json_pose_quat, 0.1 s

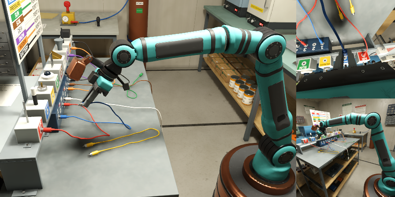R 968 124 1002, 60 14 -79, -22 98 1, 13. Base. Camera 842 980 1521, -10 -86 -51, -99 9 4
{"arm": {"position": [0.968, 0.124, 1.002], "rotation": [0.321, -0.104, 0.940, 0.039], "gripper": 0.013}, "base": [0.000, 0.000, 0.000]}

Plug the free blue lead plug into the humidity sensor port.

{"arm": {"position": [1.036, 0.128, 0.978], "rotation": [0.340, -0.026, 0.940, 0.008], "gripper": 0.000}}
